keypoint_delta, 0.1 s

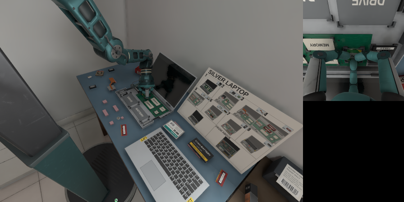R 17 610 636, 6 100 3, -10 -3 99, 11, tips 0 -19 137, 11 6 135, -9 5 136. Base. Camera 1419, 6 72 69, 100 -8 0

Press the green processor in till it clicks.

R498498501498500506499500497t500503499i501500501m500500500 B500500500
